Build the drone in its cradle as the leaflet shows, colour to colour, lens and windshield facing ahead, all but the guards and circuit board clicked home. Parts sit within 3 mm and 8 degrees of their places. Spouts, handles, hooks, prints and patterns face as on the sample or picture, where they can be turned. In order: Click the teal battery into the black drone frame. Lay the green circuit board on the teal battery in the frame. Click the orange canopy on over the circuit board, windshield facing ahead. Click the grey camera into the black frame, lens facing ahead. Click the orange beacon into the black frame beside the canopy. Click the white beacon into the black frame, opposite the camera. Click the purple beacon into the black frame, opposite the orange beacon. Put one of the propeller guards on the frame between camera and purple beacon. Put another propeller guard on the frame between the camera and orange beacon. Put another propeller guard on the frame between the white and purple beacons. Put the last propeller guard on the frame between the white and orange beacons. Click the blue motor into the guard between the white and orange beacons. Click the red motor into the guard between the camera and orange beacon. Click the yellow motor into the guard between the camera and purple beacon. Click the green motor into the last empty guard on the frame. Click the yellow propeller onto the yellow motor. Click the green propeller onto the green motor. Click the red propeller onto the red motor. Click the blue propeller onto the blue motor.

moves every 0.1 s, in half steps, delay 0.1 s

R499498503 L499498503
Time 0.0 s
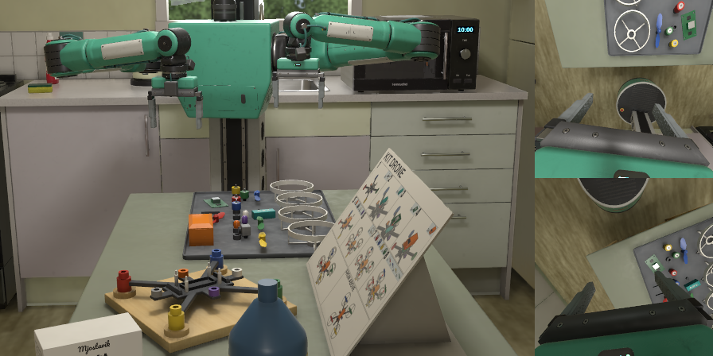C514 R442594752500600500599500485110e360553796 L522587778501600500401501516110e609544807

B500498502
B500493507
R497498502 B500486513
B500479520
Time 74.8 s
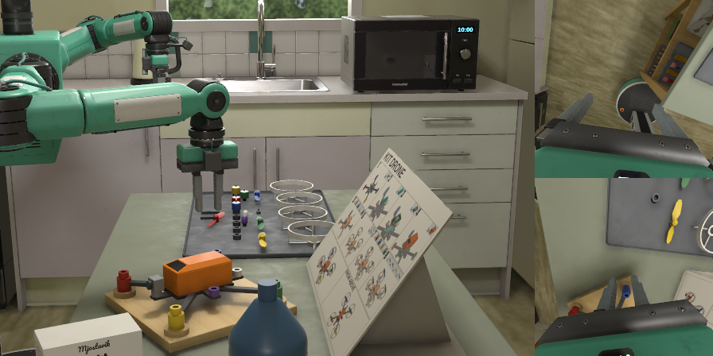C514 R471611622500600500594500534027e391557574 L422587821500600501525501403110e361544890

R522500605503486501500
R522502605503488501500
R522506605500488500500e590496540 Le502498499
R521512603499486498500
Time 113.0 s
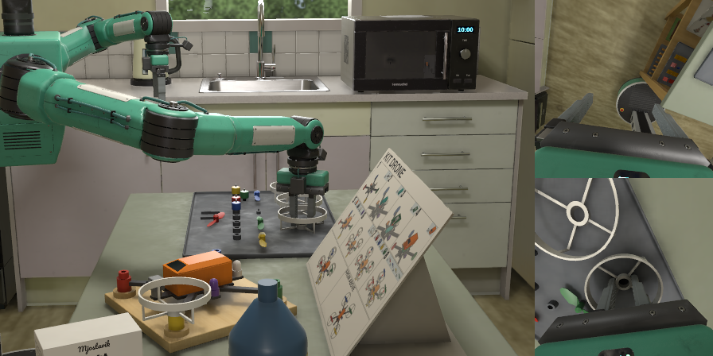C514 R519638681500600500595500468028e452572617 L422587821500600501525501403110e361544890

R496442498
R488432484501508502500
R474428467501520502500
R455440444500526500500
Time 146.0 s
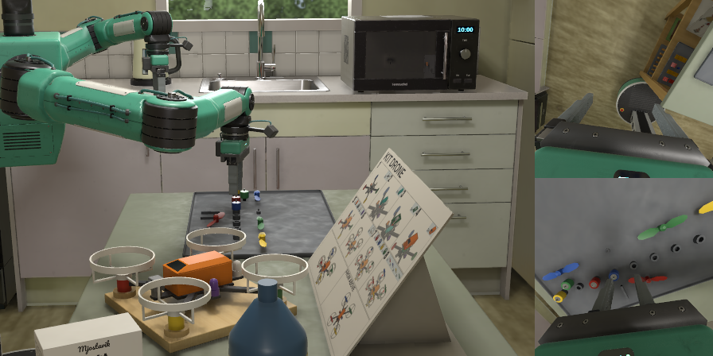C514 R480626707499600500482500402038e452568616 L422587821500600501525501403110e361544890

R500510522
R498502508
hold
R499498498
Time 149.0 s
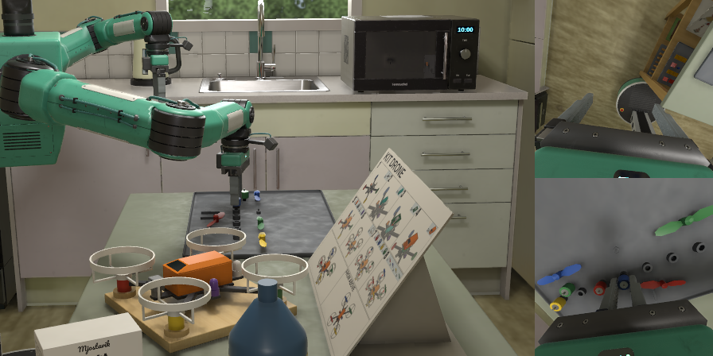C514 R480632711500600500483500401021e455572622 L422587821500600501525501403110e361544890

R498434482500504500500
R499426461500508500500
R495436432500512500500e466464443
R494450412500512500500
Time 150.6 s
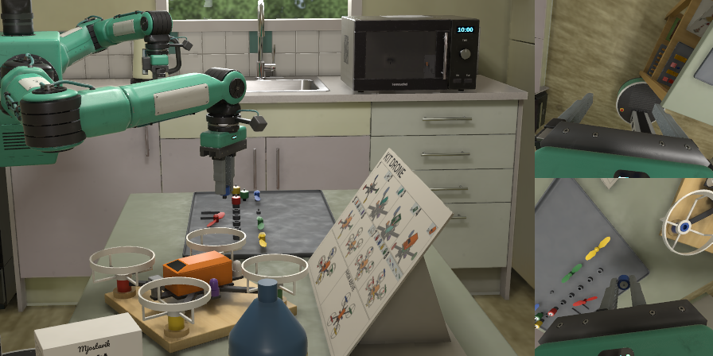C514 R477608639500600500453500412021e408559579 L422587821500600501525501403110e361544890

R493492396500512500500
R493492396500512500500
R491496397500512500500
R492504401497512499500
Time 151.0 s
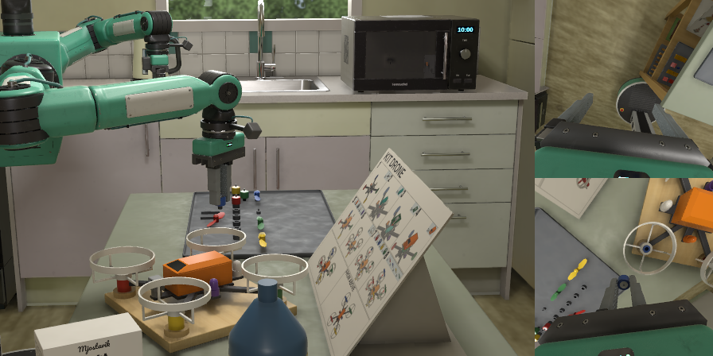C514 R476607619500600501446500416021e394557575 L422587821500600501525501403110e361544890

R494526423497510499500e471502492
R496544448500508500500
R497542473
R497534492
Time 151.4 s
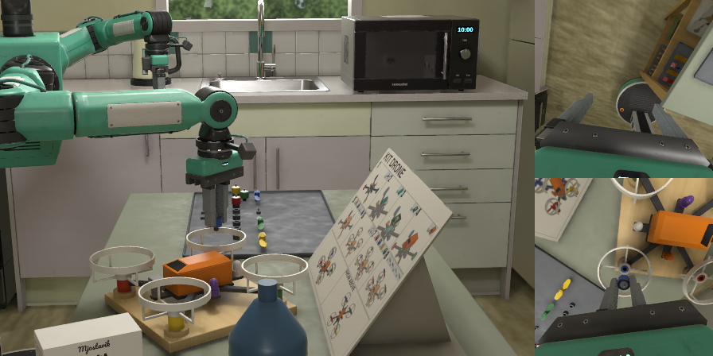C514 R475614601499600500439500421021e387557573 L422587821500600501525501403110e361544890

R497524502
R498516504
hold
R498500501
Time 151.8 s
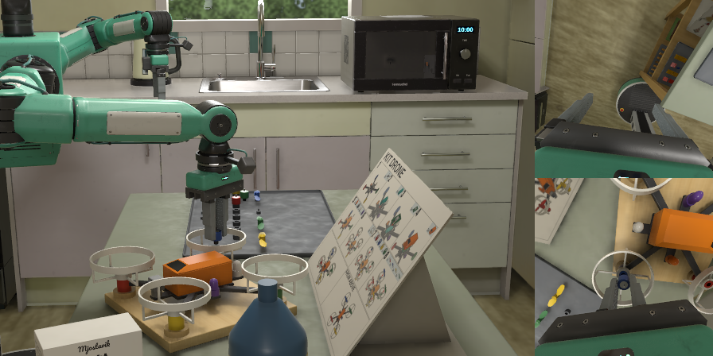C514 R475619601500600500439500421021e386556573 L422587821500600501525501403110e361544890

R498498501
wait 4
R498496504
hold
hold
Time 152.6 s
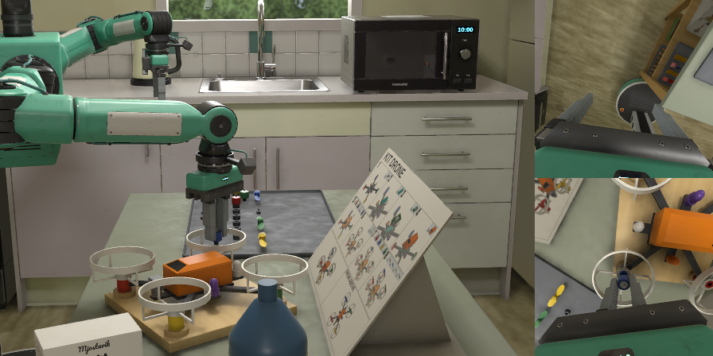C514 R475619601500600500439500421021e386556573 L422587821500600501525501403110e361544890

hold
R498506501
R497514499
R497520499
R496522500
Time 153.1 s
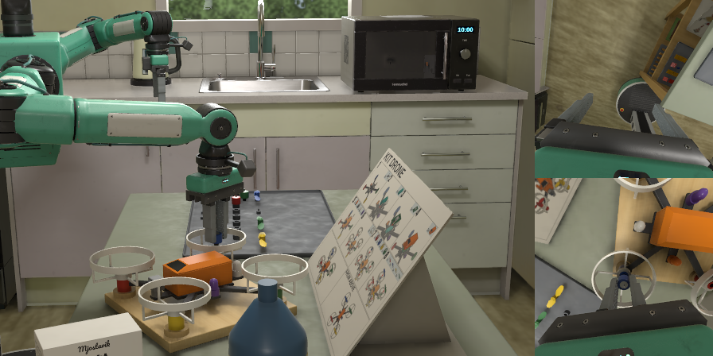C514 R475621601500600500439500421021e387556573 L422587821500600501525501403110e361544890

R497524502499500498500
R498522501
R498518501
hold
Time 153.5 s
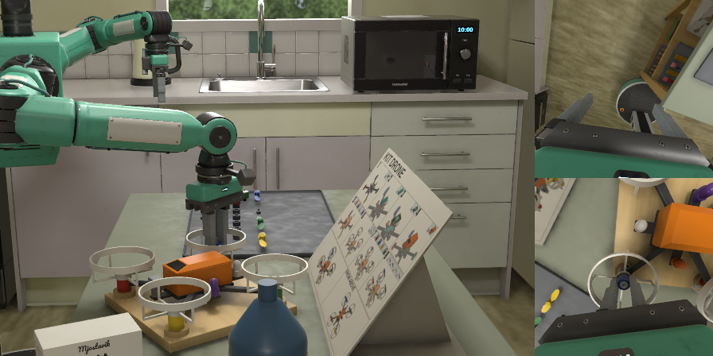C514 R475624601500600500439500421021e387556573 L422586821500600501525501403110e361544890

hold
hold
R498508501
R498500501500500500510
R498498501
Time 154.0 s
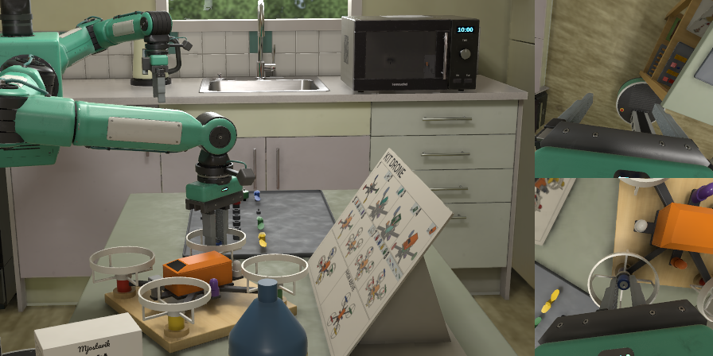C514 R475624601500600500439500421021e387556573 L422587821500600501525501403110e361544890

hold
hold
R496494500
R496486500
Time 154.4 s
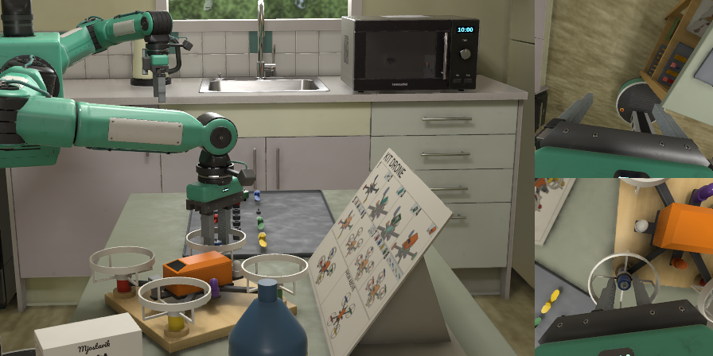C514 R475624601500600500439500421031e387556573 L422587821500600501525501403110e361544890

R498476501
R498466501
R499456506500500500508
R500446526500498500500
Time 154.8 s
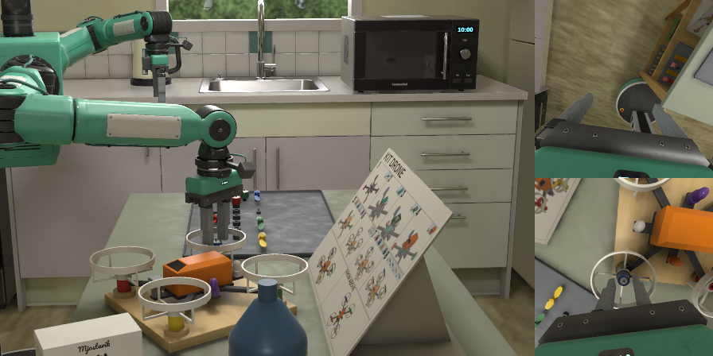C514 R475620601500600500439500421031e386556573 L422586821500600501525501403110e361544890

R500444552500496500500
R502462582500494500500
R505486601500494500500
R504500611501494502500
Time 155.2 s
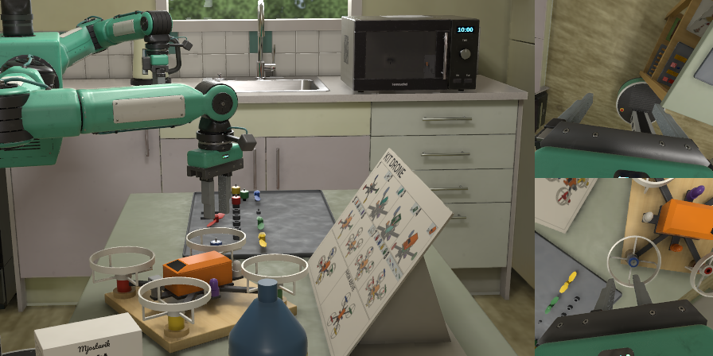C514 R475610611500600500441500419039e390557574 L422586821500600501525501403110e361544890

R503504609501494502500
R502504610500492500500e571506521
R502502610500492500500e574502527 Le500496500
R503502612502494499500e577502532
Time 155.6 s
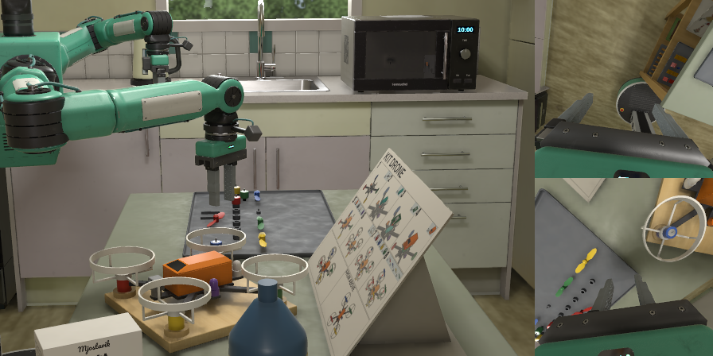C514 R477611635500600499445499416039e403559577 L422586821499600501525501403110e361544890

R504500611502494499500
R504500611500494500500
R503502609500494500500
R503504609500494500500
